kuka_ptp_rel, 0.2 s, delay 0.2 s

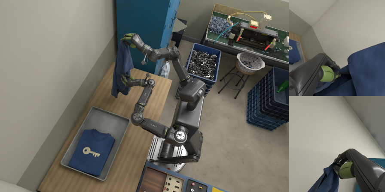R joints 129 30 -79 86 -154 71 -116, 587 -156 1590, 93 -14 -34, 34 -5 94, 0, tips 17 49 120, 24 59 126, 4 53 124, -12 50 122, -28 52 109. L joints 89 -4 -80 91 -4 -107 169, 572 -103 1293, 91 -42 1, -42 -91 0, 0, tips 15 -41 125, 22 -50 126, 3 -50 125, -12 -47 122, -28 -48 109. Torso joints 469. Base. Camera 237 773 2490, 9 -53 -84, -95 -30 9

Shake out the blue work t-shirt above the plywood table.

R: PTP_REL {A1 -0.36, A2 2.64, A3 0.40, A4 1.74, A5 1.26, A6 -1.22, A7 -0.81}
L: PTP_REL {A1 -0.28, A2 3.18, A3 0.90, A4 3.65, A5 -1.57, A6 1.09, A7 -7.24}
SET_torso({t1 2.3})
